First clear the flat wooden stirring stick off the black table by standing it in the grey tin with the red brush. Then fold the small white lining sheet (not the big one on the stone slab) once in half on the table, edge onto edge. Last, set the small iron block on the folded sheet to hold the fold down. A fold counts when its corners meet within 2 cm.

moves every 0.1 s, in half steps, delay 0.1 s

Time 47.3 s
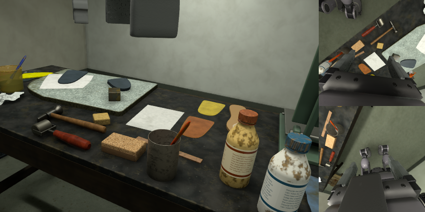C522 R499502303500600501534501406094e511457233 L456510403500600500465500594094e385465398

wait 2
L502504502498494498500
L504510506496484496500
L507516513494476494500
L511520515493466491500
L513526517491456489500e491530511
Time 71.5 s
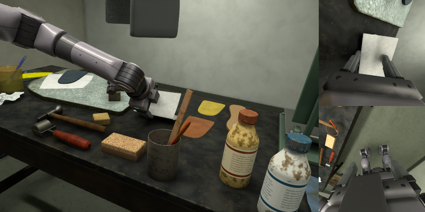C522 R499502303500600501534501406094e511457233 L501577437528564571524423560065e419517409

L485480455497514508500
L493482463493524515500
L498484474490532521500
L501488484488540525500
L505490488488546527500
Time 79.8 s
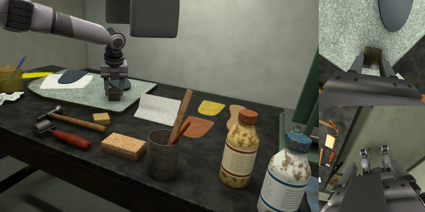C522 R499502303500600501534501406094e511457233 L464579468494597525598500521045e412507411

L500496498500500500490
L500492498500500500490
L506478494500502500500
L517462487500508500500
L530450474502516500500
L543442463502522500500
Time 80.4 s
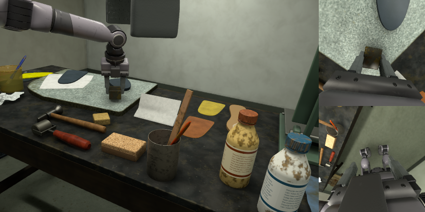C522 R499503304500600501534501406094e511457233 L465576467495597525598501519045e411506411

L554444454500526498500
L564454445500530498500
L569468439500530500500
L573476437500530500500
L571484437500530500500
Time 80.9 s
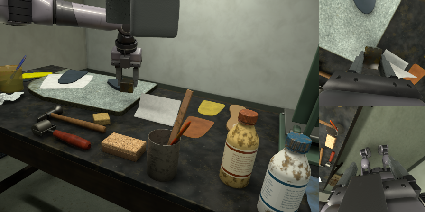C522 R499502304500600501534501406094e511457233 L480564454501597526600500494045e413504411

L571490437500530500500e538496495
L567494441500530500500e539498493
L558496448500526498500e535496495
L543498459500520498500
L528496472500512500500
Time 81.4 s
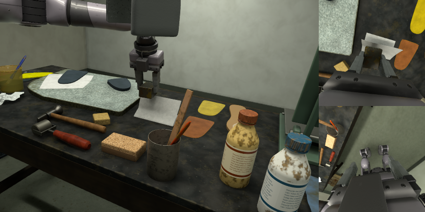C522 R499503304500600501534501406094e511457233 L499563438508597524594500467045e423503410

L515494483500506500500
L506494494
hold
hold
hold
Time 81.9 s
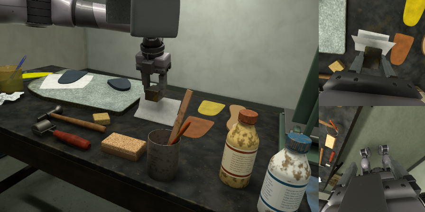C522 R499503304500600501534501406094e511457233 L503563434510597524592500461045e426504409

hold
L498500504
L497504508
L499512516
L502520524502498500500
L506530529
L510534531
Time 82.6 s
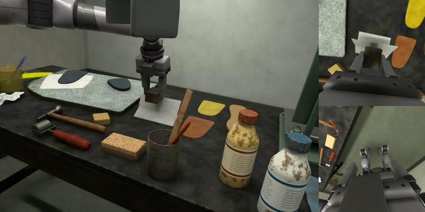C522 R499503304500600501534501406094e511457233 L503567438510597524592500462045e428505409

L510536527
L508538521
L507534515
L505526510
L502520504
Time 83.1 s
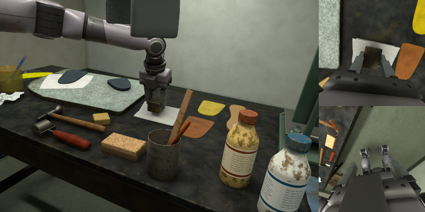C522 R499503304500600501534501406094e511457233 L505578445509597524592501462045e434510406

L500514502
L500510502
L500508502
L500504500
L500502500500500500500
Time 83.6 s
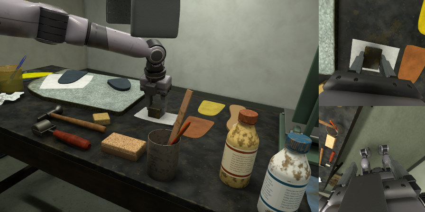C522 R499502304500600501534501406094e511457233 L506583446510597524592500462045e436513405

hold
hold
L500496500
hold
hold
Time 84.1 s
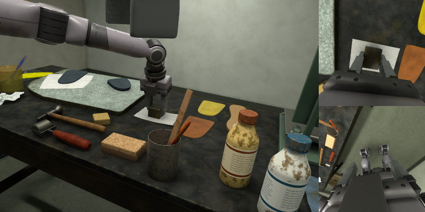C522 R499503303500600501534501406094e511457233 L506583446509597524592501462045e436513405

hold
L500500500500500500522
hold
L500500500
hold
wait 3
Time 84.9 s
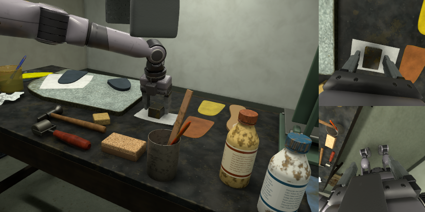C522 R499502303500600501534501406094e511457233 L506583446509597524592500462067e436513405

L500498500
L500494500
L498480498
L496464496
L491450491
L485444483
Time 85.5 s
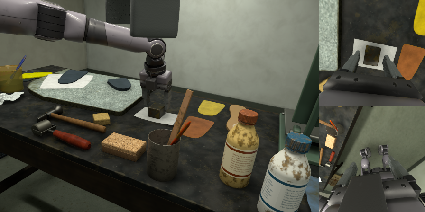C522 R499502303500600501534501406094e511457233 L505577445509597524592501462067e434511406

L476436474
L470434468
L468440468
L472450470
L480462476
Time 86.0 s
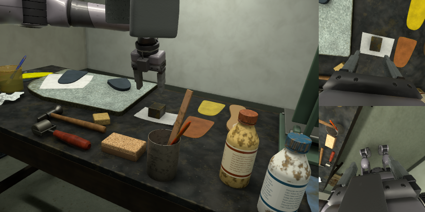C522 R499502303500600501534501406094e511457233 L498561437510596524592500462067e423504410

L487474485
L493488491
hold
hold
hold
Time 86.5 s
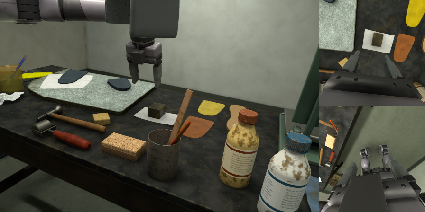C522 R499502303500600501534501406094e511457233 L496556434509597524593500462067e419503411

hold
hold
hold
hold
hold
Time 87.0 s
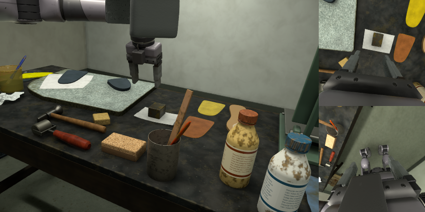C522 R499502303500600501534501406094e511457233 L496556434509597524593500462067e419503411

hold
hold
hold
hold
hold
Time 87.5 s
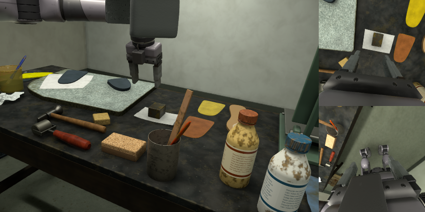C522 R499502303500600501534501406094e511457233 L496556434509597524593500462067e419503411

done
